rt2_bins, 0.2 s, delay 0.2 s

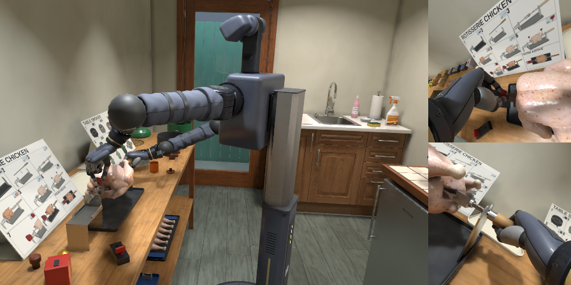R 605 130 76, 34 47 -82, 69 47 55, 0, tips 40 75 93, 20 37 70, 6 36 68, -9 33 62, -21 32 59. L 446 410 179, 0 0 -100, -59 -81 0, 3, tips 15 -34 124, 16 -60 126, 6 -43 75, -10 -40 66, -21 -39 59. Base. Camera -394 1115 613, 45 -85 -27, -88 -48 4

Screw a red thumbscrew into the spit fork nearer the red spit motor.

0 128 128 128 128 128 128 255 128 128 128 128 128 128 128 128 128 128 128 128 128 128 128 128 129 128 128 129 90 249 128 128 128 128 128 128 128 128 128 128 128 128 128 128 128 128 128 128
